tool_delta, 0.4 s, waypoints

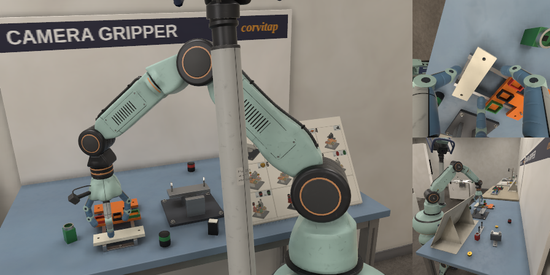R -292 514 864, 1 100 1, -29 0 96, 80, tips 0 -48 146, 42 24 147, -42 24 147. Base. Camera 574, -1 30 95, 100 4 0

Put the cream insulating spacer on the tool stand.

R500495526500502500501t500499500i500500500m500500500 B500500500
